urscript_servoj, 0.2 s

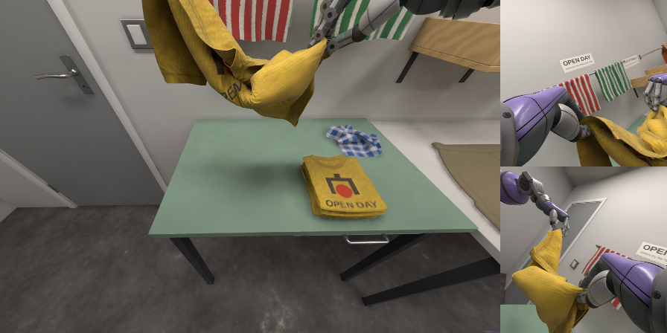R joints -30 111 87 116 113 -29 -3, 519 -114 1182, 40 50 -77, 48 60 64, 0, tips 15 38 125, 22 52 126, 3 51 125, -12 47 122. L joints 151 62 -77 114 87 -52 45, 521 119 1262, 43 -44 -79, -76 29 -58, 0, tips 16 -38 125, 22 -49 125, 7 -50 126, -12 -47 122. Torso joints 350. Base. Head 0 45. Camera 190 0 1232, 71 0 -71, 0 -100 0
servoj([-0.5220, 1.9361, 1.5112, 2.0262, 1.9667, -0.5069, -0.0569]) # right
rq_move(255) # right
set_thumb([0.015, 0.038, 0.125]) # right
set_index([0.022, 0.052, 0.126]) # right
set_middle([0.003, 0.051, 0.125]) # right
set_ring([-0.012, 0.047, 0.122]) # right
servoj([2.6407, 1.0774, -1.3433, 1.9865, 1.5105, -0.9141, 0.7802]) # left
rq_move(255) # left
set_thumb([0.016, -0.038, 0.125]) # left
set_index([0.022, -0.049, 0.125]) # left
set_middle([0.007, -0.050, 0.126]) # left
set_ring([-0.012, -0.047, 0.122]) # left
set_torso([0.350])
set_base([0.000, 0.000, 0.0000])
set_head([-0.0015, 0.7838])

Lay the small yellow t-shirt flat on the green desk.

rq_move(254) # right
set_thumb([0.017, 0.052, 0.117]) # right
set_index([0.020, 0.048, 0.122]) # right
set_middle([0.004, 0.055, 0.124]) # right
set_ring([-0.013, 0.060, 0.123]) # right
set_thumb([0.020, -0.075, 0.106]) # left
set_index([0.018, -0.027, 0.114]) # left
set_middle([0.005, -0.039, 0.120]) # left
set_ring([-0.012, -0.048, 0.122]) # left
